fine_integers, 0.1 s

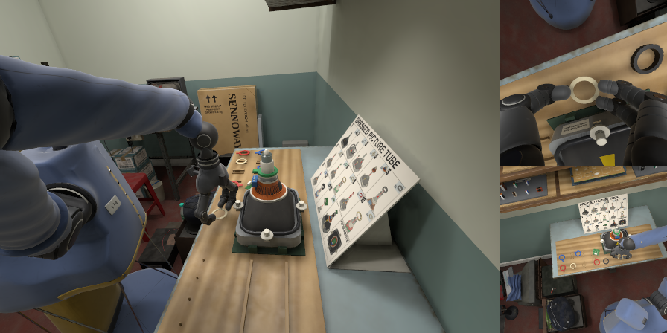R 513 -190 45, 1 0 -100, 66 75 1, 41, tips 0 -32 159, 15 31 160, -15 31 160. Base. Camera 546 -787 522, 12 87 -48, 98 -18 -8
51301,-18979,4506,11092,29350,82,4052,0,-3191,15921,1517,3121,16007,-1517,3102,16000,0,0,0

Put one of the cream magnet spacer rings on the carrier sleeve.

52185,-19270,8967,10833,29052,42,2581,0,-2598,15671,1517,2618,15828,-1517,2599,15821,5,2,4
